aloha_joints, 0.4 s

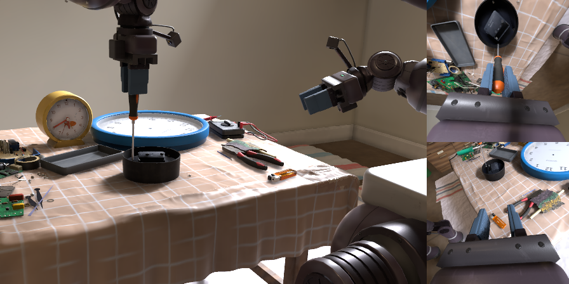R joints 32 35 -9 127 63 -46 138, 572 -113 616, 41 81 -42, 89 -45 0, 36. L joints 111 80 -82 114 77 -70 158, 690 245 647, -1 1 -100, -100 -7 1, 20. Torso joints 6. Camera -236 610 812, 83 -50 -27, -50 -86 4
[1.931, 1.395, -1.427, 1.990, 1.338, -1.228, 2.751, 0.21, 0.566, 0.614, -0.151, 2.220, 1.104, -0.807, 2.403, 0.39, 0.006]

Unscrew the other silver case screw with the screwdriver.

[1.937, 1.412, -1.409, 2.011, 1.352, -1.242, 2.653, 0.00, 0.565, 0.613, -0.152, 2.218, 1.105, -0.806, 2.401, 0.39, 0.007]
